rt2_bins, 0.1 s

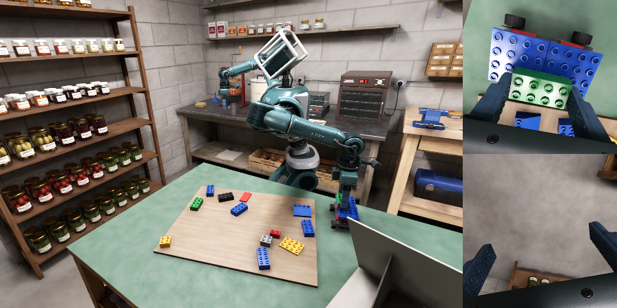R 396 -308 218, 0 0 -100, 0 100 0, 110. L -136 568 93, 0 0 -100, 17 98 0, 62. Base. Camera 136 1304 597, 13 -90 -41, -99 -13 -5

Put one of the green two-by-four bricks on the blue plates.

0 128 128 128 128 128 128 0 128 128 127 128 128 128 133 128 128 128
